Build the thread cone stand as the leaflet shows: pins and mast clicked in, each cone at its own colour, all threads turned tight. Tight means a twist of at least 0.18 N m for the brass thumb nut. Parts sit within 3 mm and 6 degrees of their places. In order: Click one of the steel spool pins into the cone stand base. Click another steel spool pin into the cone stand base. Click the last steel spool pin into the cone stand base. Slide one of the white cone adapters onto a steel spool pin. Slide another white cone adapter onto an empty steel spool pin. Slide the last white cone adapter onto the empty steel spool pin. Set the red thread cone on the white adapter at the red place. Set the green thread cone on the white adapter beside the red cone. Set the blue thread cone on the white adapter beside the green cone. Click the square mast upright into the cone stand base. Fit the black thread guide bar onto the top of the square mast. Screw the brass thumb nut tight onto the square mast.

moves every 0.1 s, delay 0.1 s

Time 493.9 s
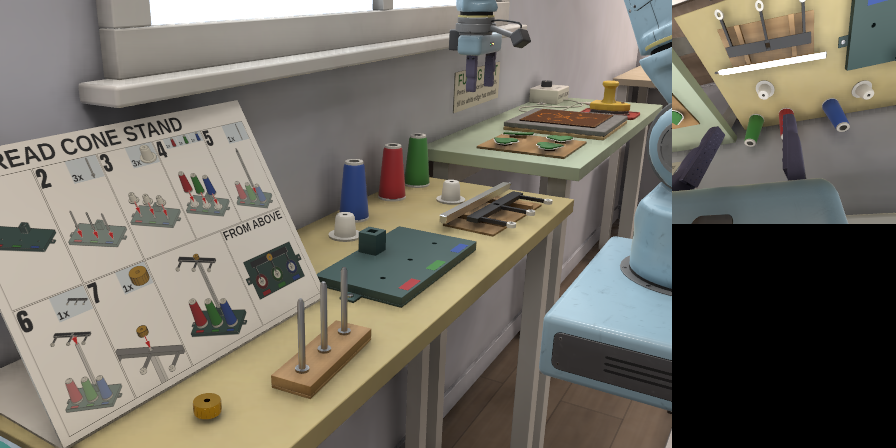C520 R562555570500600500445500416072e588465503

hold
B500500504
B500500514
B500500527
B500500541
B500500552
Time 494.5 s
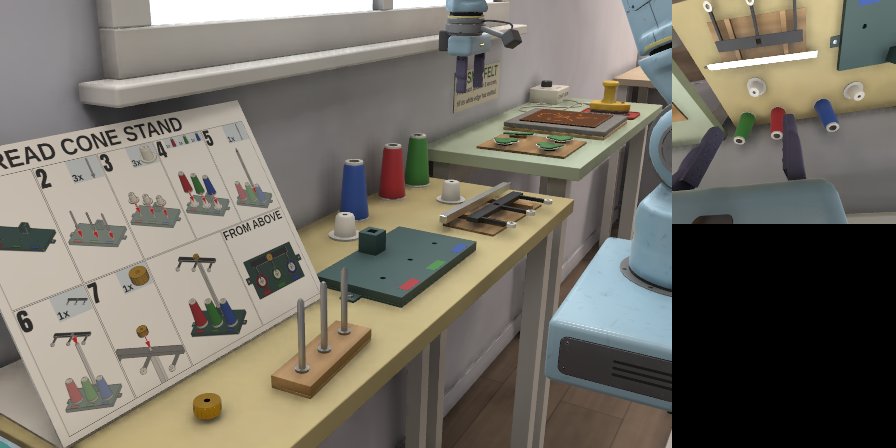C520 R557555567500600500449500414072e586465501

B500500561
B500500568
B500500572
B500500572
B500500572
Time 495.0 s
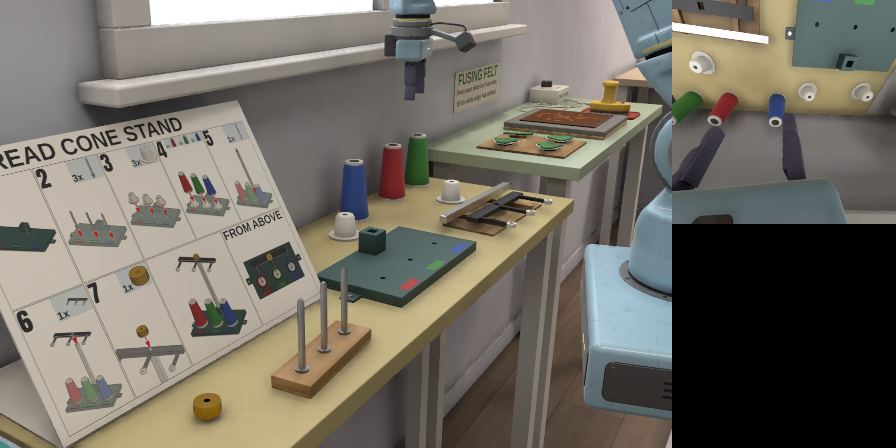C520 R529555545500600500473500404072e576465490

B500500569
B500500562
B500500553
B500500542
B500500529
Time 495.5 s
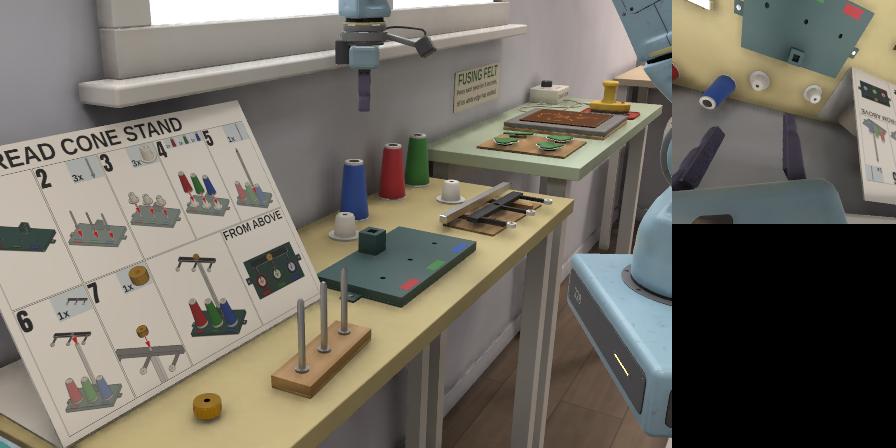C520 R510555519500600500497500400072e568465476

B500500515
hold
hold
hold
hold
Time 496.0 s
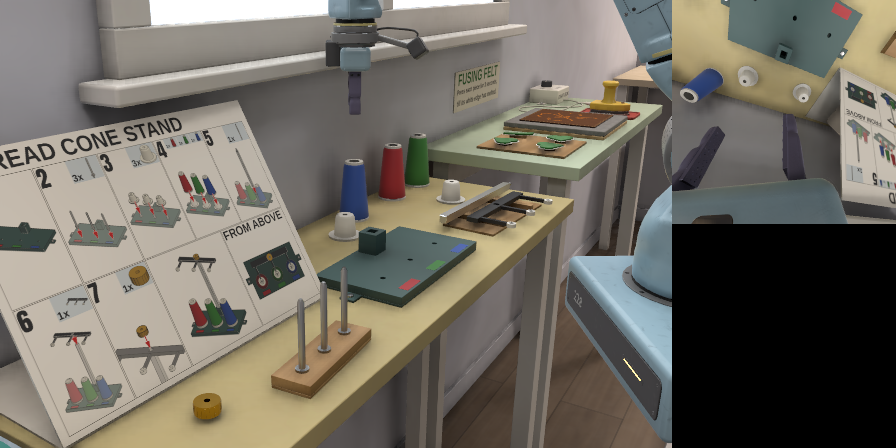C520 R508555514500600500501500400072e567465473

hold
R499503489500503500496
R498507477500505500489
R497511464500508500500
R497514456500510500489
R497515452500511500500
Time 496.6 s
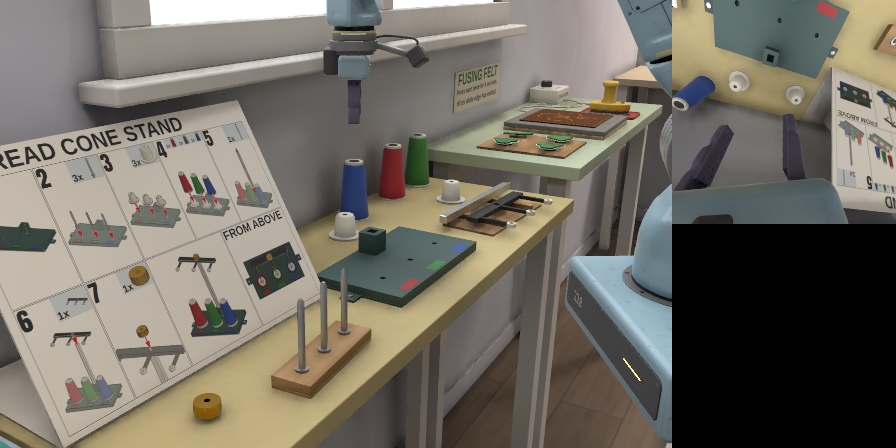C520 R507557507500600500495500400061e567464469

R497516450500512500492
R496515451500511500500
R496515451499511500492
R496515450499511500500
R497515451500512500492
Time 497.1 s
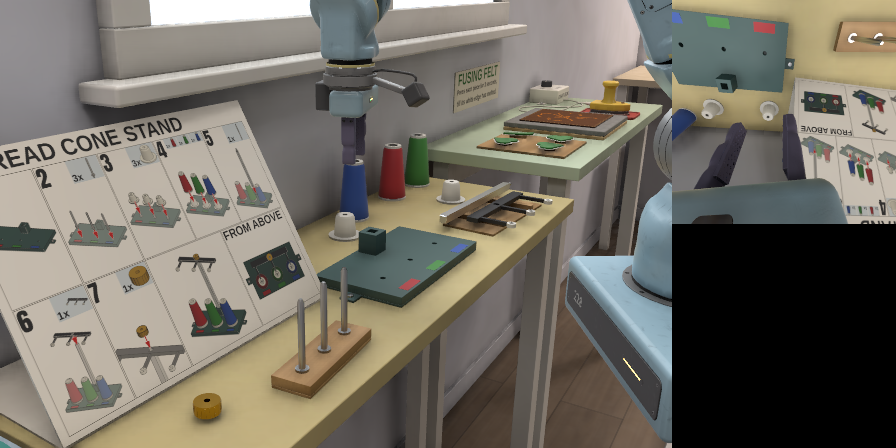C520 R505566478500600500472500404040e566463457

R497516450500512500500
R496516451500511500492
R496516452500511500500
R497517455499511500500
R498518471499507500500
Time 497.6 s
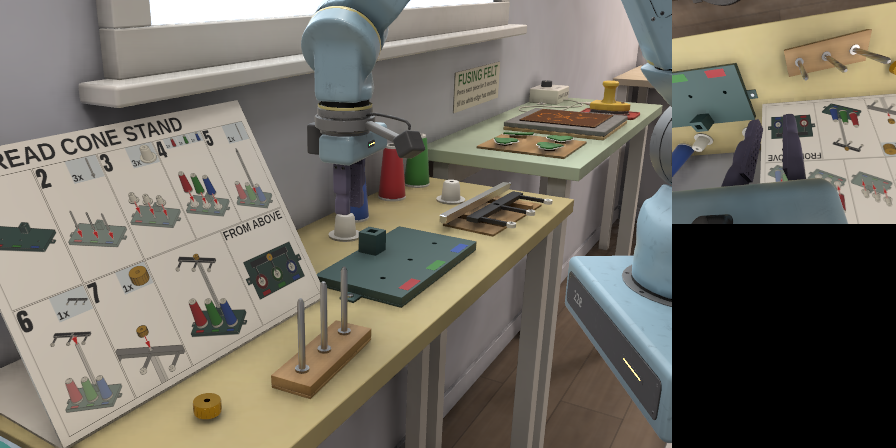C520 R503574453500600500454500411025e562466444

R499517488
R500512496500501500500
R500505499
R500501500
hold
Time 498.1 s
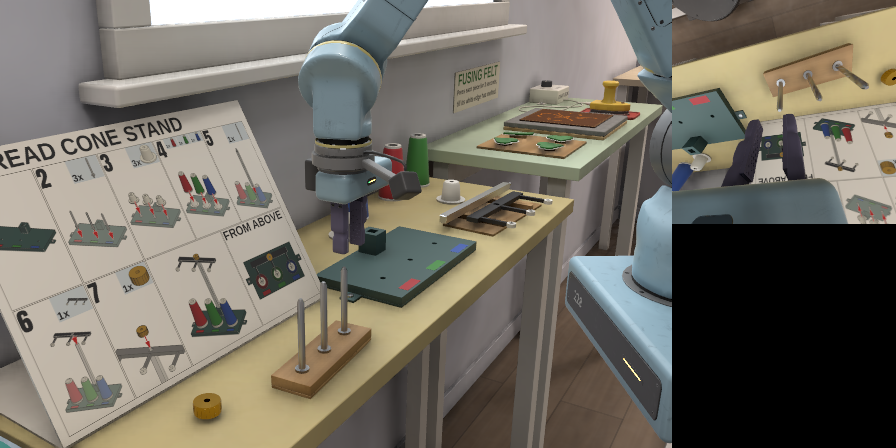C520 R503582442500600500446500416025e557469439

hold
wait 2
R499508500
R498516500
R498522500
R499523501500499500500
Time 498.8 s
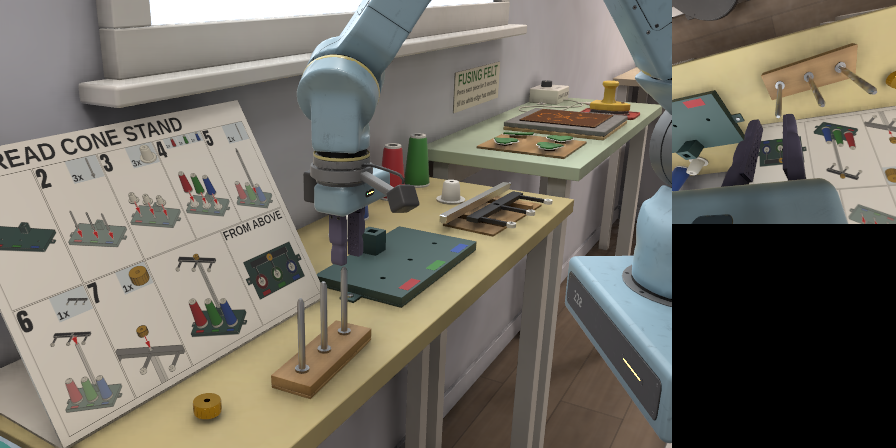C520 R502587442500600500446500416025e555471439

R500524500
R500525500500500500489
R501522501
R501516502
R501508502
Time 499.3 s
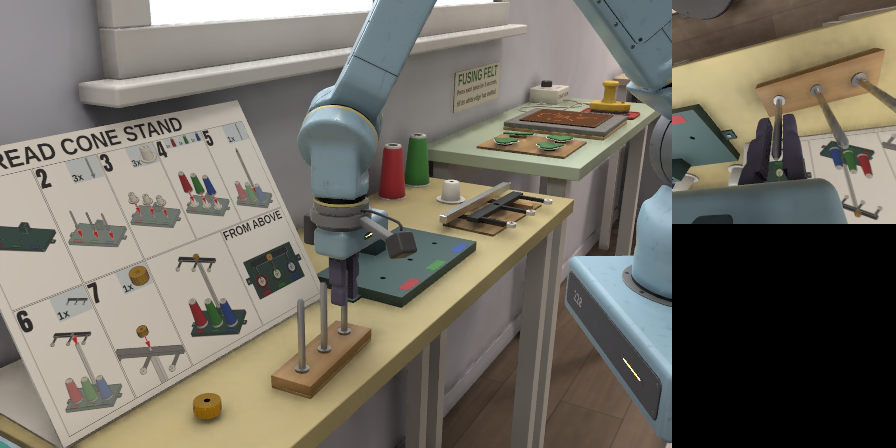C520 R502600443500600500446500416014e546478439

hold
R500500500
R500500500500500500486
hold
hold
hold
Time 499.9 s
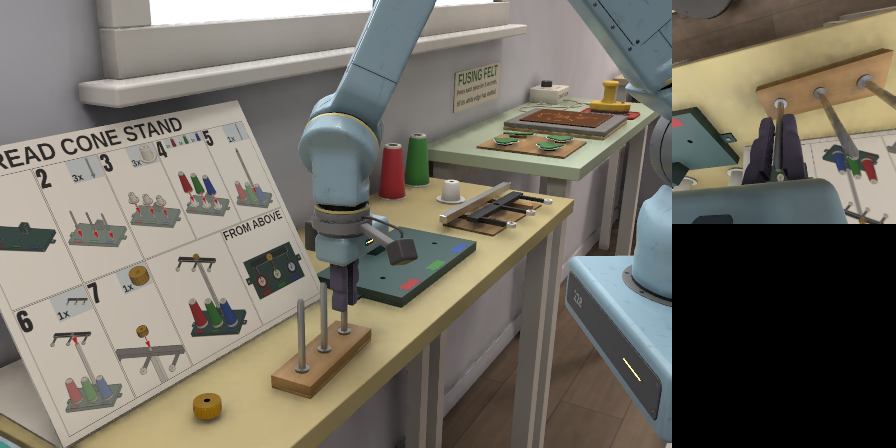C520 R503601443500600500446500416007e545479440

hold
hold
hold
hold
R500497500
R500494500
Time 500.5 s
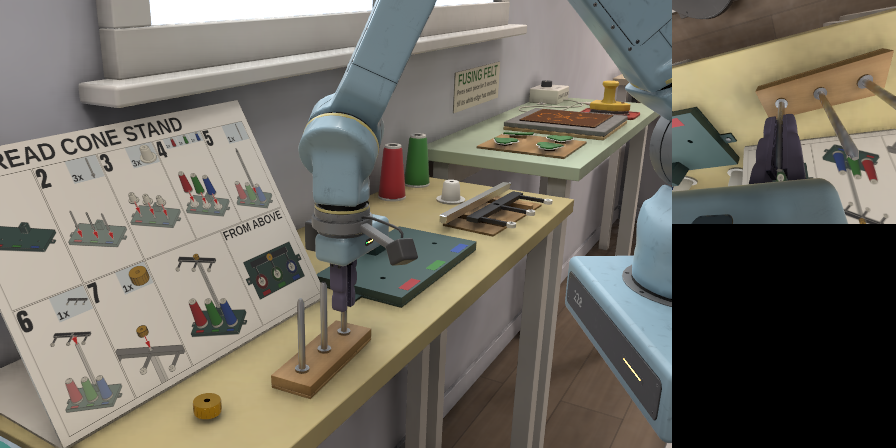C520 R503601443500600500446500416006e545479440

R500490500
R501487502
R507486513
R513487526
R519491539
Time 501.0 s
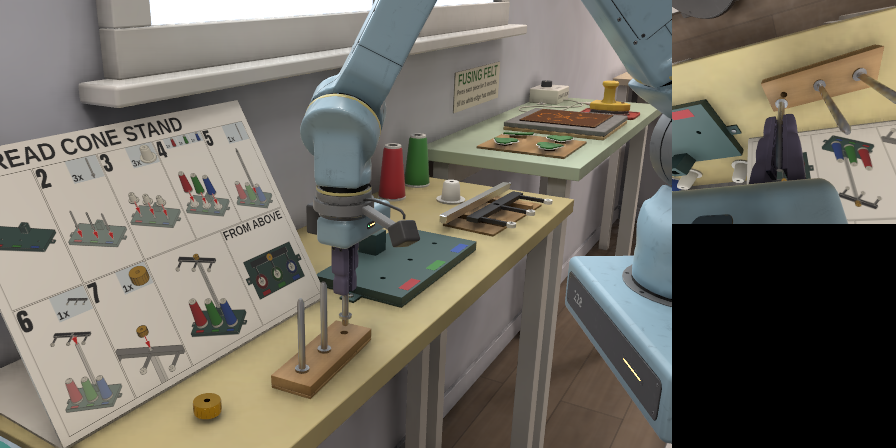C520 R503596444500600500446500416006e549475441

R523497547
R525499550
R525499551
R525499551
R524500550
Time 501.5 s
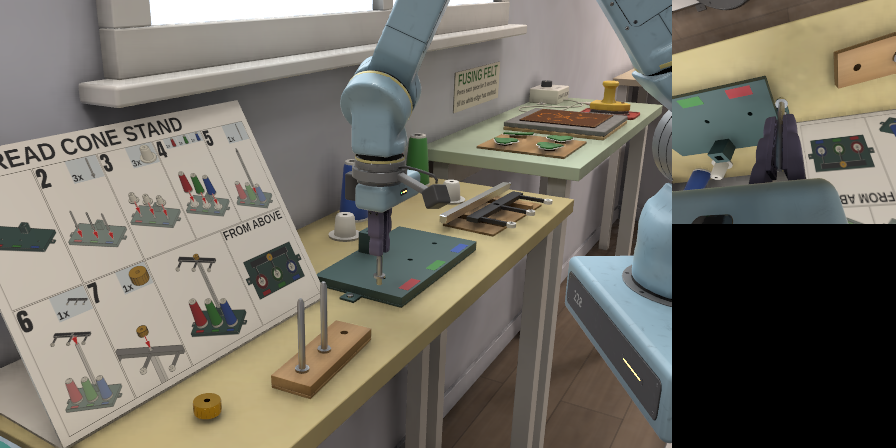C520 R516593471500600500446500416006e555470458

R524499550
R525499549
R525499550
R524499551
R524499550
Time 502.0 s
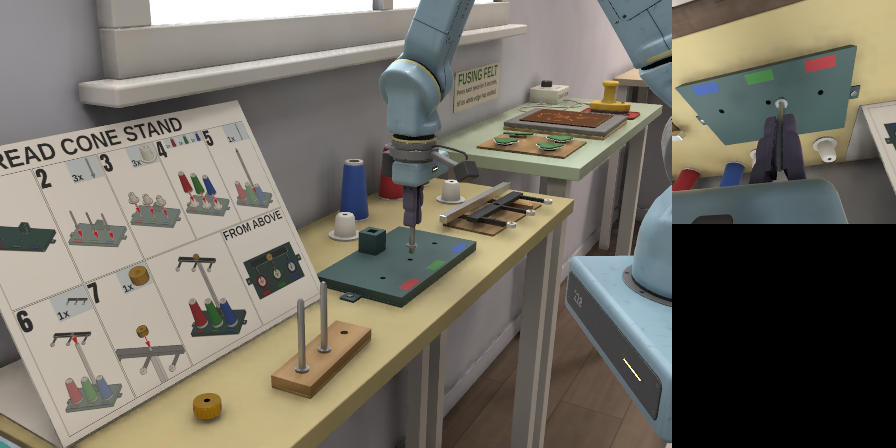C520 R529592498500600500446500416006e561469476

R523500546
R517504534
R509508519
R504507509
R501504504
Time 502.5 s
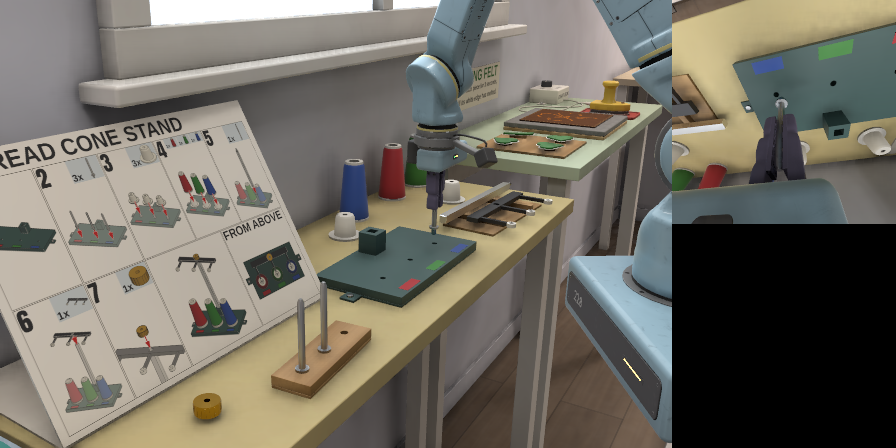C520 R540594519500600500446500416006e566471490

R500501501
hold
hold
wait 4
R500503501
R500507502501500500500
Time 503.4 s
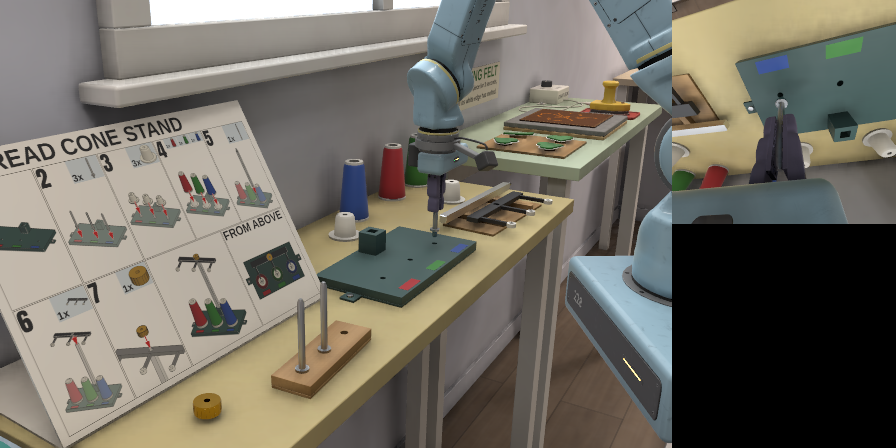C520 R540595520500600500446500416006e566472491

R500508502
R501506500
R501506500
R500507500
R500508500
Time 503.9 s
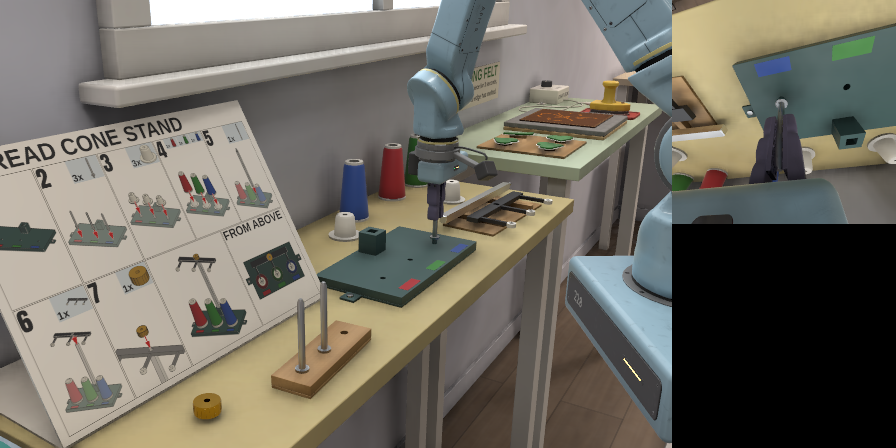C520 R540599521500600501446500416006e564474493

R500511500
R500513500
R500515500
R500512500
R500511500
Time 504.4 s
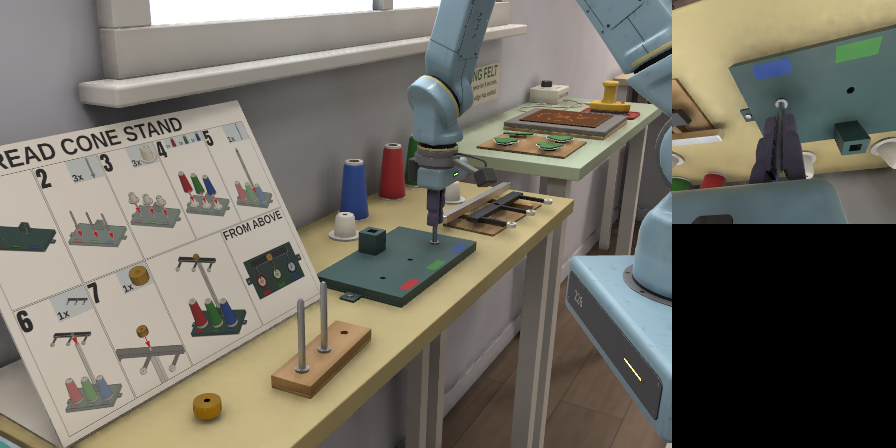C520 R540601521500600501446500416006e563475494

hold
hold
R500506500
R500502500
R500500500
R500498500
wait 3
R500499500500500499510
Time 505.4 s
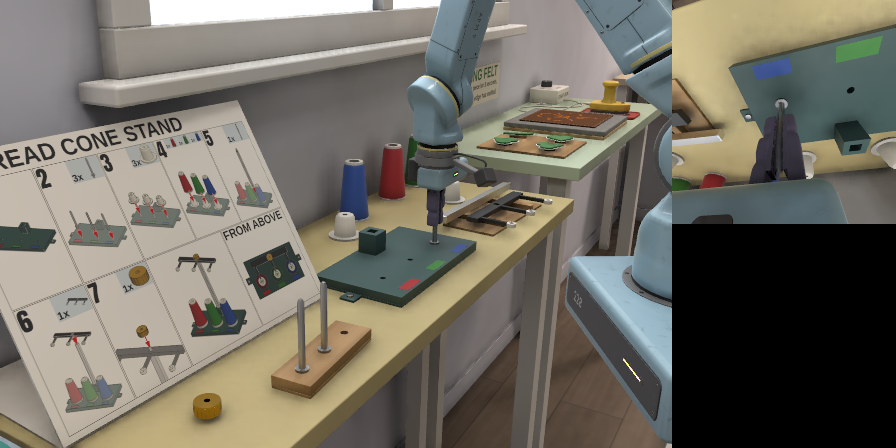C520 R540601521500600501446500416006e563475494

R500500500500500499518
R500500500500500500500
hold
hold
hold
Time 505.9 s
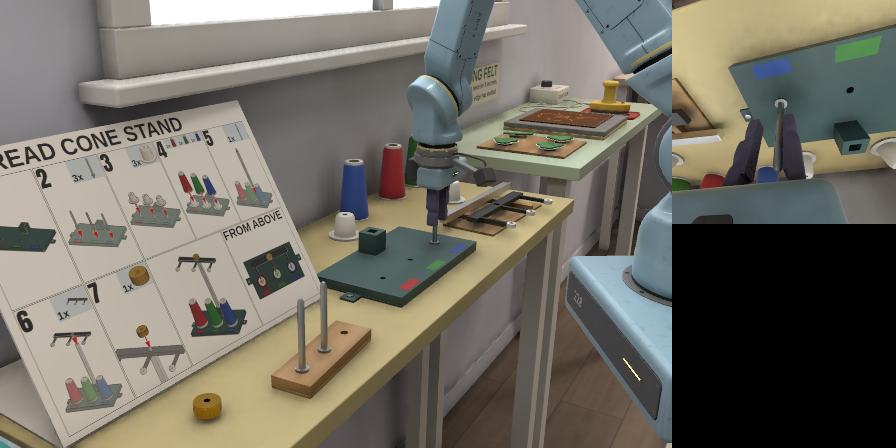C520 R540601521500600500446500416024e563475494

hold
R500496500
R500492500
R500485499
R499481498
R499477498
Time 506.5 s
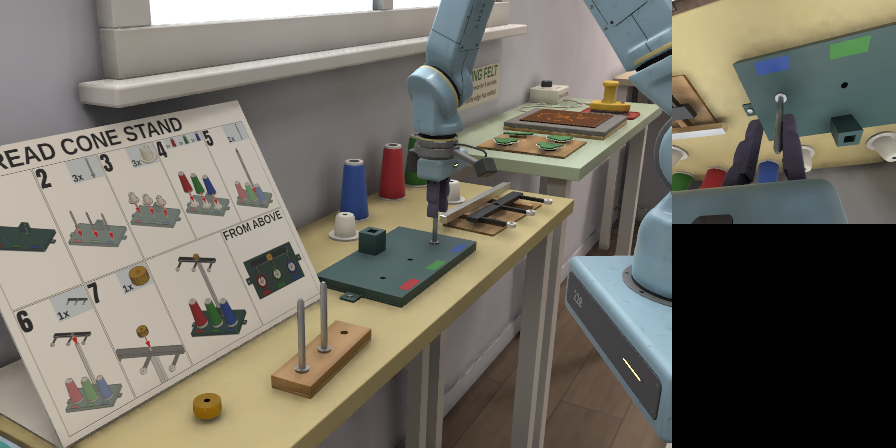C520 R540596521500600500446500416024e565473492

R498477496
R493478485
R486482472
R481487461
R479491456
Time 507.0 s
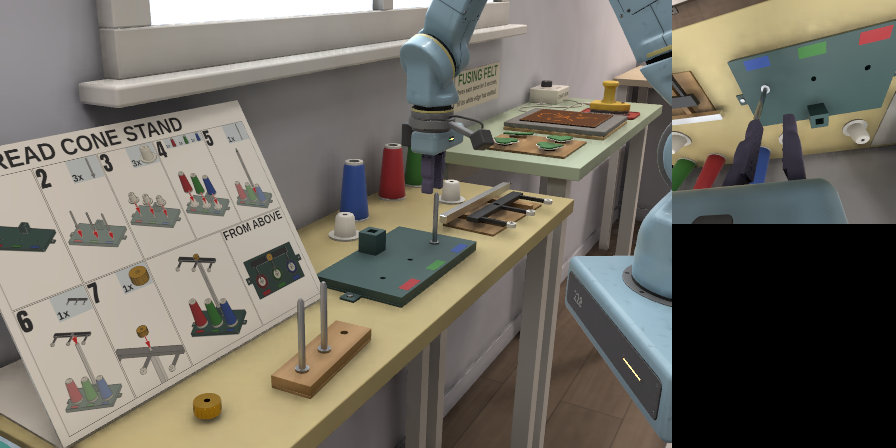C520 R535585512500600501446501416024e569466481

R478494454
R477495454
R478496455
R478496455
R477496454
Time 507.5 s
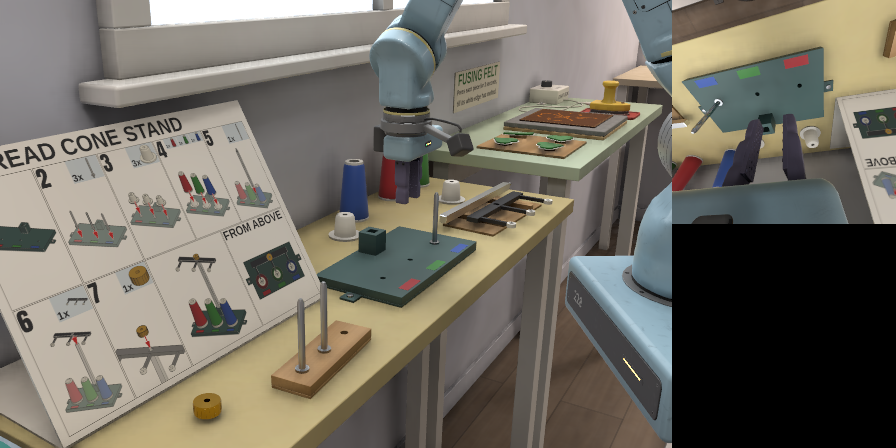C520 R523581486500600501446501416024e567464466

R478497455
R478497455
R478497454
R478497455
R477497453499500500500
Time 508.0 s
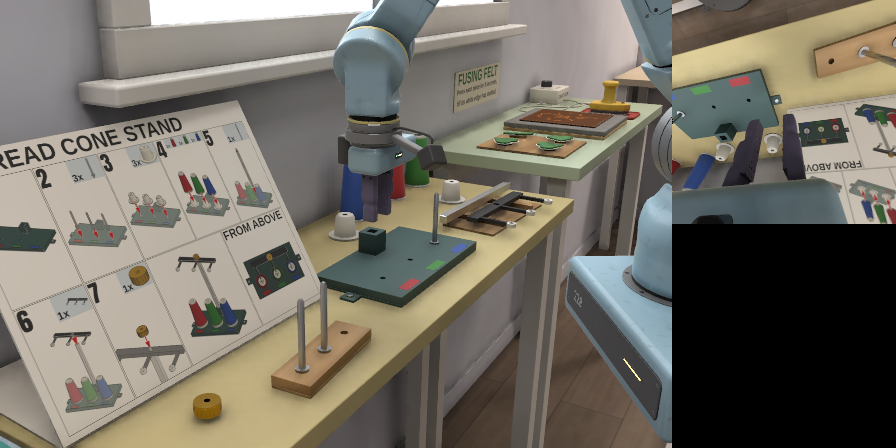C520 R511580461500600501446501416024e563465453

R477497453
R478497455
R478496456
R480498459
R487506474
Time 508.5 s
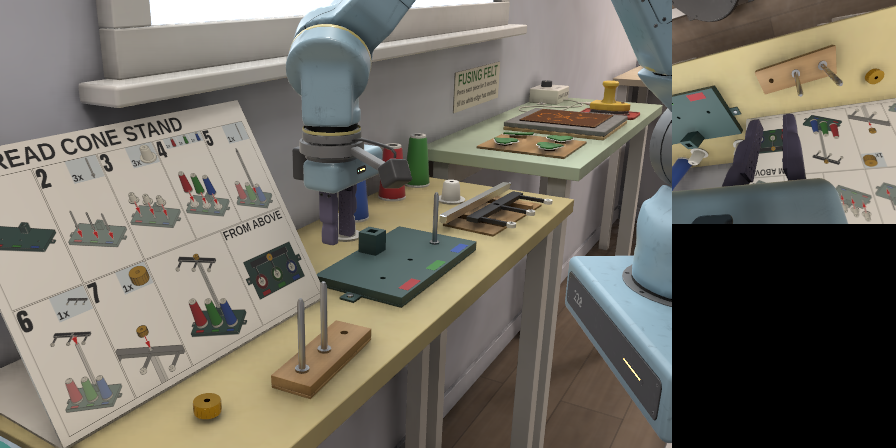C520 R499578435500600500446500416024e558469440

R496514492
R500512500
R500506500
R500502500
hold
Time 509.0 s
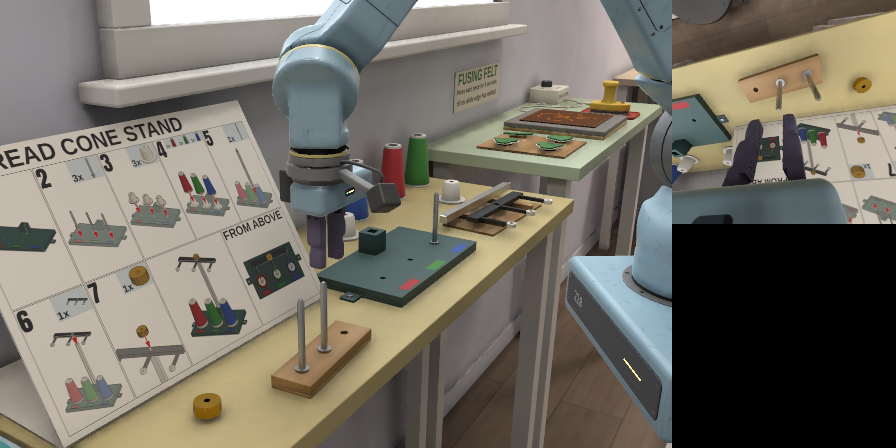C520 R497582431500600500446500416024e554472437

hold
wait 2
R500508501
R499516501500499500500
R499521501
R500523501
